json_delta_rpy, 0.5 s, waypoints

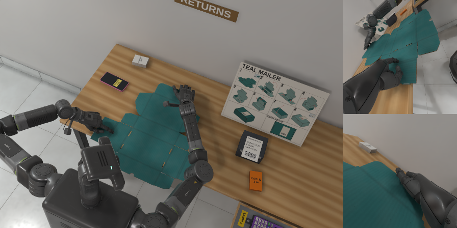R 763 -49 816, 25 24 -94, 93 23 30, 0, tips 64 96 80, 23 81 105, 4 84 111, -13 78 106, -32 68 91. L 430 250 796, 6 -8 -99, -45 89 -10, 0, tips 32 -78 95, 31 -122 115, 5 -40 64, -10 -38 59, -22 -38 54. Base. Camera -190 -329 2257, 50 17 -85, 40 -92 5

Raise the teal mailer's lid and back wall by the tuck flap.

{"right": {"position": {"x": -38.9, "y": 0.3, "z": 104.1}, "rotation": {"roll": -2.0, "pitch": 4.0, "yaw": -0.3}, "thumb": {"thumb_x": 0.7, "thumb_y": 0.6, "thumb_z": -0.8}, "index": {"index_x": 0.1, "index_y": -0.3, "index_z": -0.4}, "ring": {"ring_x": 0.0, "ring_y": -0.1, "ring_z": 0.0}, "little": {"little_x": 0.0, "little_y": 0.5, "little_z": 0.4}}, "left": {"position": {"x": -1.8, "y": 2.7, "z": -10.7}, "rotation": {"roll": 2.1, "pitch": 1.1, "yaw": 0.0}, "thumb": {"thumb_x": -0.2, "thumb_y": -0.1, "thumb_z": 0.1}, "index": {"index_x": -3.8, "index_y": 22.2, "index_z": 8.9}, "middle": {"middle_x": 0.0, "middle_y": 0.2, "middle_z": 0.5}, "ring": {"ring_x": 0.0, "ring_y": 0.0, "ring_z": -0.2}, "little": {"little_x": 0.2, "little_y": 0.4, "little_z": 0.5}}, "base": {"forward": 0.0, "left": 0.2, "turn_left": 0.0}}
